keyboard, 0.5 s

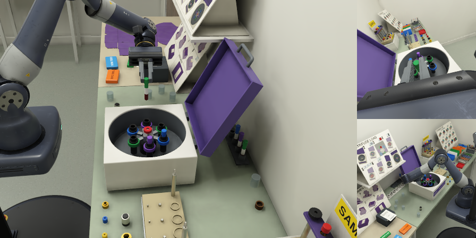R -73 546 914, 10 33 -94, -99 1 -10, 15. Base. Camera 792, 3 61 79, 100 -6 0

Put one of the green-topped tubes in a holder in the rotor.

> a22 f14 s116 e4 x5
